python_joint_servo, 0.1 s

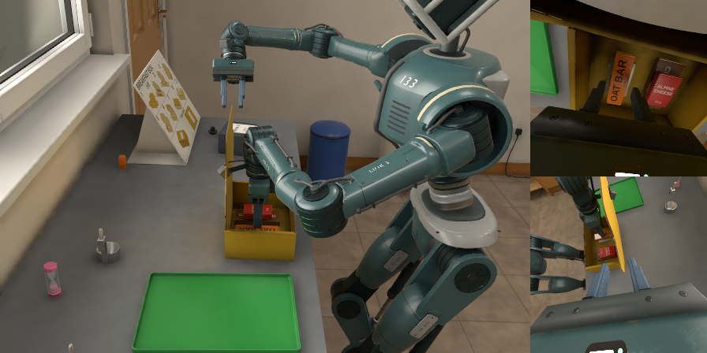R joints 89 55 -81 85 128 -77 -62, 508 -198 280, -2 69 -72, 100 1 -2, 34. L joints 67 22 -80 97 69 -93 71, 431 49 75, 0 -1 -100, -1 -100 1, 45. Torso joints 413. Base. Camera 448 1138 761, -2 -89 -46, -100 1 4
right.servo_j([1.553, 0.962, -1.411, 1.482, 2.226, -1.347, -1.084])
right.gripper.move(0.034)
left.servo_j([1.161, 0.392, -1.394, 1.693, 1.200, -1.622, 1.243])
left.gripper.move(0.045)
torso.move(0.413)
base.move(0.000, 0.000, 0.000)

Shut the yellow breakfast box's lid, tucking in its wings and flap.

right.servo_j([1.553, 0.961, -1.411, 1.482, 2.225, -1.347, -1.082])
left.servo_j([1.214, 0.466, -1.327, 1.807, 1.246, -1.644, 1.171])
